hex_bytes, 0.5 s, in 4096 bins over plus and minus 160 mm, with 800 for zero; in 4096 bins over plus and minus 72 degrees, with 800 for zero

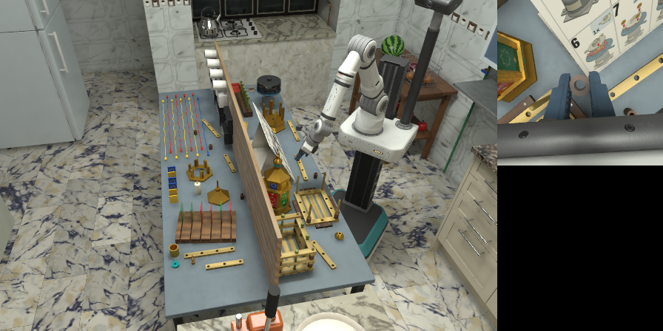R 248 1176 1481, -41 89 19, 39 -1 92, 19. Base. Camera 1369, 0 64 77, 100 0 0

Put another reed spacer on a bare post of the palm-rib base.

6954BA7E78D880465CE4B800800800
